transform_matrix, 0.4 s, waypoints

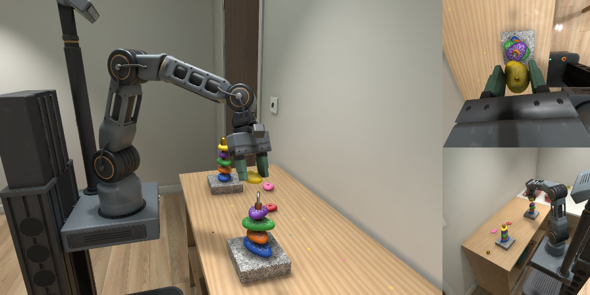R 425 -307 1039, 5 -37 -93, -99 -13 0, 44. Base. Camera 214 -891 1294, 21 93 -29, 97 -23 -2
matrix: 0.125 -0.991 0.048 0.425 -0.919 -0.133 -0.370 -0.307 0.373 0.002 -0.928 1.039; gripper: 0.044
base: 0.000 0.000 0.000

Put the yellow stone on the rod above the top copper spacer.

matrix: 0.125 -0.991 0.048 0.430 -0.919 -0.133 -0.370 -0.339 0.373 0.002 -0.928 1.035; gripper: 0.034
